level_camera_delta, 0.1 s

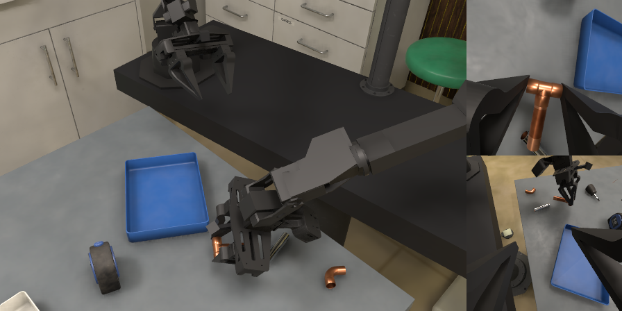R -37 458 703, 34 66 -67, -76 -22 -61, 66. L -22 600 459, -46 87 18, -8 -25 97, 38. Camera 663, 0 66 75, 100 0 0

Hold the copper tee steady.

R509489487497510487500 L495496518510496503490
